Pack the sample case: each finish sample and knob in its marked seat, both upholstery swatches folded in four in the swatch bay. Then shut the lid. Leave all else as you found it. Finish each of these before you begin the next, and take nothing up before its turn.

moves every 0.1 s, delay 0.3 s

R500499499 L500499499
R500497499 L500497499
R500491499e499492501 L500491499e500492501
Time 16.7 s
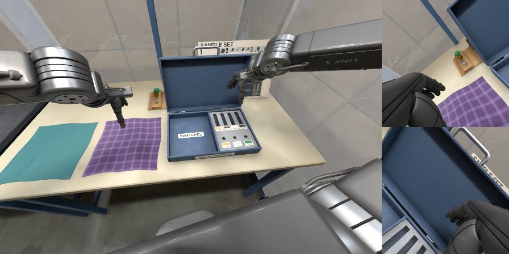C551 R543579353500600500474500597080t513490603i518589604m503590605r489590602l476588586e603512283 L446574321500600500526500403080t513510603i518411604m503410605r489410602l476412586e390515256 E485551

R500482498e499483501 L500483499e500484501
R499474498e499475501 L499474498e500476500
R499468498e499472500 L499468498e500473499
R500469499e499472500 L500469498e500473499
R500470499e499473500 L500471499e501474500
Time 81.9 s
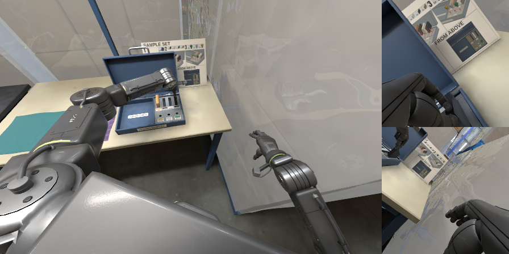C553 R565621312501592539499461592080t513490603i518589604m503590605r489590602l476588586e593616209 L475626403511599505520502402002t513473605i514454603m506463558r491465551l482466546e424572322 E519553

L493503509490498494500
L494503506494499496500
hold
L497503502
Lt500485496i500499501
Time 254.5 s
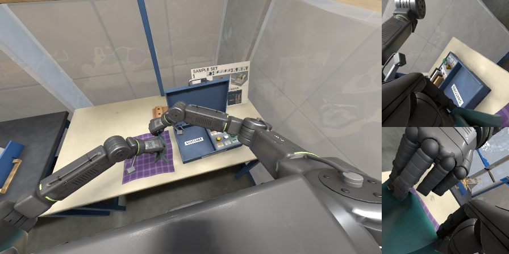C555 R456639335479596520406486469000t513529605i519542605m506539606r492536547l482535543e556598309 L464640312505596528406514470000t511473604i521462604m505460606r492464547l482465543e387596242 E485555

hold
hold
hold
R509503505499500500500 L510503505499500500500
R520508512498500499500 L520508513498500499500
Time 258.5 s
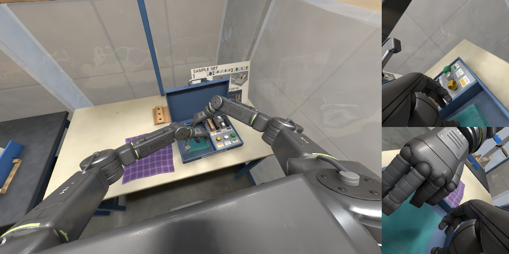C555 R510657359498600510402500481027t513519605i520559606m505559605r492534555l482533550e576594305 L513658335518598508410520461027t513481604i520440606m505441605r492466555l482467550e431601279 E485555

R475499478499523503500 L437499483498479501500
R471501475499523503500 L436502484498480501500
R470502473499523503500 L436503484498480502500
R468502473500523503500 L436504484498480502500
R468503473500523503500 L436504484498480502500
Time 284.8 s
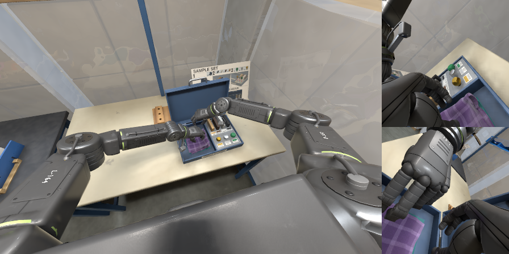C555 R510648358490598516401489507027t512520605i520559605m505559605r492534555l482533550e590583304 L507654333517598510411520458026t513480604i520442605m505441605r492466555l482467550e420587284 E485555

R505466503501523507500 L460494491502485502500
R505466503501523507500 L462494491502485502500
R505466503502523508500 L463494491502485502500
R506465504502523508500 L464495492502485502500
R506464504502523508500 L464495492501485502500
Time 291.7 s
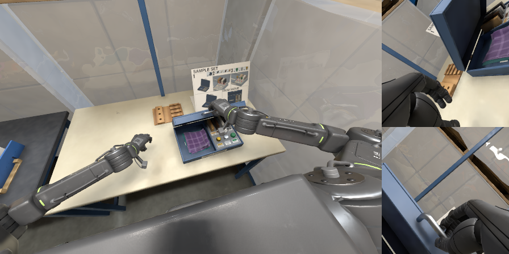C555 R526615346487589544452456576004t514534604i520552606m506550605r492534551l482533546e613577282 L445645321492597525470522407026t513480604i520442605m505441605r492466555l482467550e385594239 E485555

R511548462
R509549467500499500500r499501499
R508548472
R506546477
R505544481501500500500i500495498
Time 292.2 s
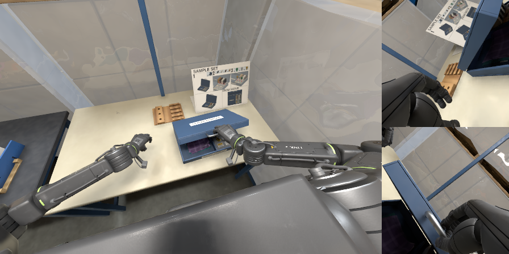C555 R532634327487589544446456572003t513534604i520552606m506549605r492535549l482534544e617576273 L445645322492596525470522407026t513480604i520442605m505441605r492466555l482467550e385594240 E485555

R504541485
R503537489
R502532492
R501526493
R501516495
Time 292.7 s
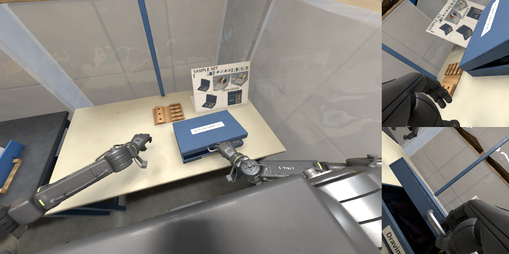C555 R534655318486588545446455571004t513534604i520552605m506549605r491535548l482534544e615586267 L445645321492597525470522407026t513480604i520442605m505441605r492466555l482467550e385594239 E485555

R500507497
Rt500504499m500498499
hold
Rt500503499
Rm499497499
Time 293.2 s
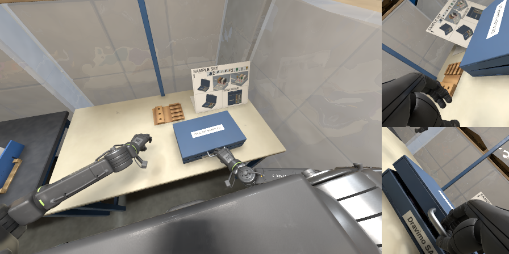C555 R535665316486588545446455571003t513536604i520553605m506550605r491535548l482534544e612592264 L445645321492596525470522407026t513480604i520442605m505441605r492466555l482467550e385594239 E485555

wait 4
Rt500502499i499496499m500499499
Rt500501500i500499500m500499500
Rt500499500i500501500m500501500
R500499499t500498500i500501500m500502500
Rt500497500i500502500m500502500
Rt500497500i500502500m500502500
hold
Ri500501499
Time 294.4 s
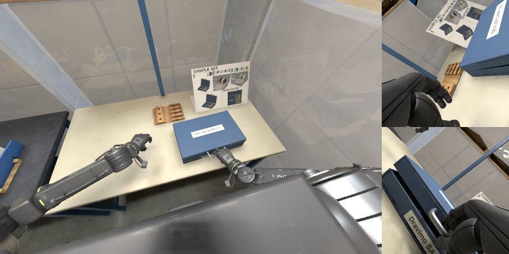C555 R535666315486588545446456571006t512535604i520556606m505551605r491535548l482534544e612592264 L445645322492596525470522407026t513480604i520442605m505441605r492466555l482467550e385594240 E485555

R501495498t500496500i500500499r500500501l500500501
R503486494t500495501i500498500r500498503l501498502
R504476492498499499500i500497501l501498503
R503470495492498497500t501497500i500496500r500498503
R500468501487496495500i500497500r500500502
R497469507483495493500i500498500l500500501
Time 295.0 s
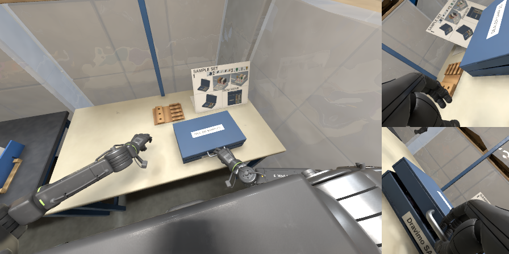C555 R536663315487588545446456571014t512529604i520557606m505553606r491534550l482533545e613591264 L445645322492596525470522407026t513480604i520442605m505441605r492466555l482467550e385594240 E485555

R495474513481495493500r500500502l500500501
R493484521480495493500t500499501l500500501
R491493527480495493500r500500502l500500501
R489500530482495494500l500500501
R489505527485496495500
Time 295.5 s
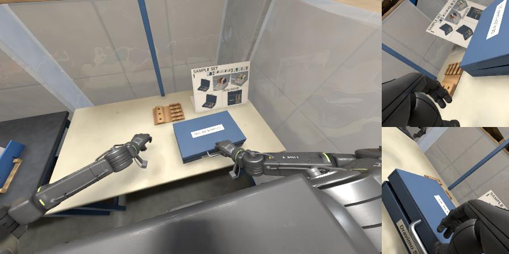C555 R535651317493597524439476575014t513527604i520553606m505553606r491533553l482532548e617579271 L445645322492596525470522407026t513480604i520442605m505441605r492466555l482467550e385594240 E485555

R492511518489497497500l501500501
R495516509494498498500
R498517503
R500516500
R500515498
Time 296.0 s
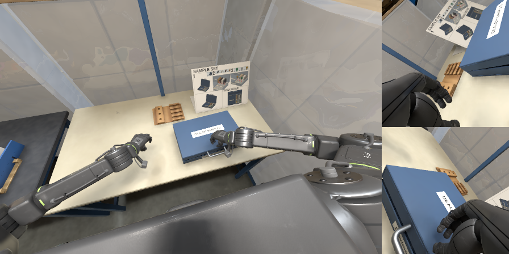C555 R532653327499600501433499574014t513526605i520553606m505553606r491533555l482532549e612580281 L445645322492596525470522407026t513480604i520442605m505441605r492466555l482467550e385594240 E485555

R501513499
hold
hold
hold
R500503499t499501499
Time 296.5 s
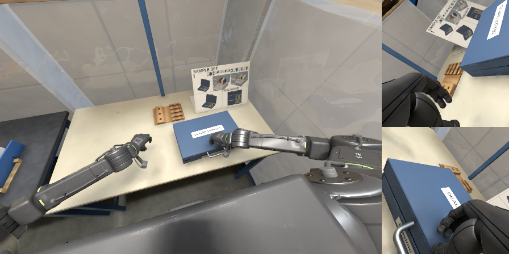C555 R532659328500600500433500574015t513526605i520553606m505553606r491533555l482532550e610584283 L445645322492596525470522407026t513480604i520442605m505441605r492466555l482467550e385594240 E485555

hold
R500502499t499501499
R500494499t499495499i500507499m500506500
R501483499t499489500i500514499m501512500
R505468500503500501500t500490500i500512499m501510499
R510458500506500502500i500505500
R519460501511500503500t501498500m500501500
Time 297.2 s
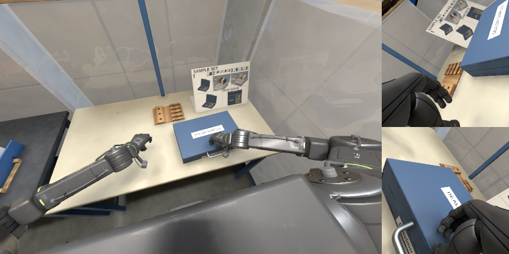C555 R532659328500600500433500574016t512525604i520554605m505554605r491533555l482532550e610584282 L445645322492596525470522407026t513480604i520442605m505441605r492466555l482467550e385594240 E485555

R525468503514500505500
R528476504516500505500
R528481504516500505500
R522486503513500504500
R517490501510500503500
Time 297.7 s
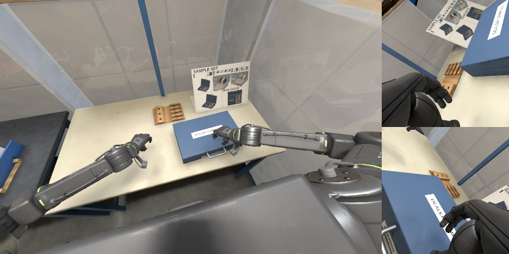C555 R537645329497599511433490574036t513515604i520564605m506564605r491533555l482532550e616573278 L445644322492596525470522407026t513480604i520442605m505441605r492466555l482467550e385594240 E485555

R510494500506500502500
hold
R501498500
hold
hold
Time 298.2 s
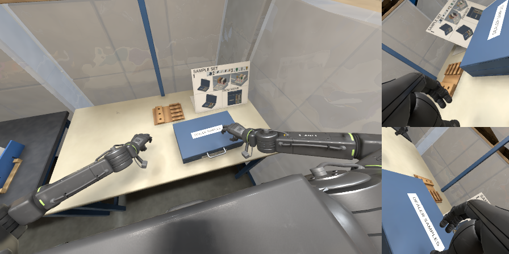C555 R546639331491595529434473570036t513515604i520564605m506564605r491533555l482532550e621562273 L445645322492596525470522407026t513480604i520442605m505441605r492466555l482467550e385594240 E485555

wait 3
R499500498
R498500498
hold
hold
R500500499
hold
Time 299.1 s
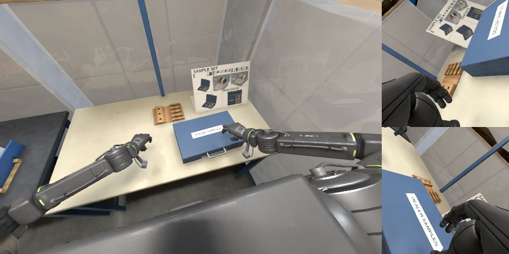C555 R546639331491595530434472570036t513515604i520564605m506564605r491533555l482532550e621562273 L445645322492596525470522407026t513480604i520442605m505441605r492466555l482467550e385594240 E485555

hold
hold
hold
hold
hold
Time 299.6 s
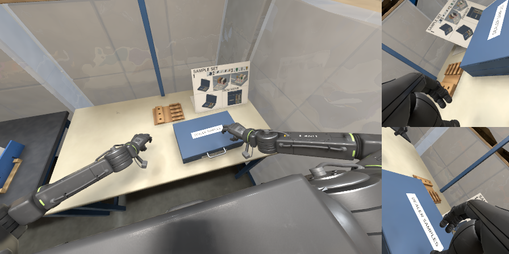C555 R546639331491595530434472570036t513515604i520564605m506564605r491533555l482532550e621563273 L445645322492596525470522407026t513480604i520442605m505441605r492466555l482467550e385594240 E485555

hold
hold
hold
hold
hold
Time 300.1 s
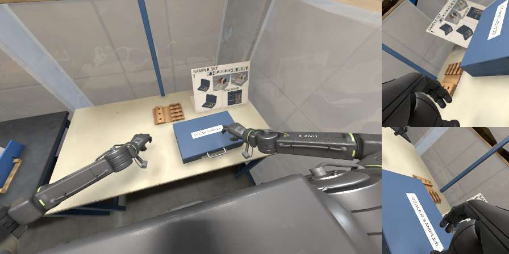C555 R546639331491595530434472570036t513515604i520564605m506564605r491533555l482532550e621563273 L445645322492596525470522407026t513480604i520442605m505441605r492466555l482467550e385594240 E485555

done
